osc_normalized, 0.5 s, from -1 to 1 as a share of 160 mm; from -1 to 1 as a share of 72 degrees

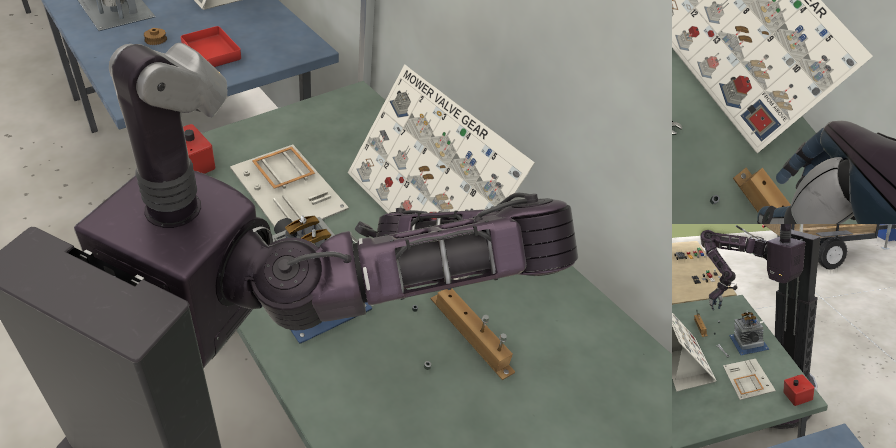R 413 -213 160, 3 0 -100, 96 -26 2, 14, tips 13 21 105, 13 58 106, 6 37 62, -8 33 56, -18 33 50. Base. Camera -376 -467 1080, 62 34 -70, 49 -87 1

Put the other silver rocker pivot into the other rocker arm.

[-0.403, -0.392, -0.439, 0.004, 0.012, 0.003, 0.66, 0.000, 0.000, 0.000, 0.000, 0.000, 0.000, 0.000, 0.000, 0.000, 0.000, 0.000, 0.000, 0.000, 0.000, 0.000, 0.000, 0.000, 0.000]
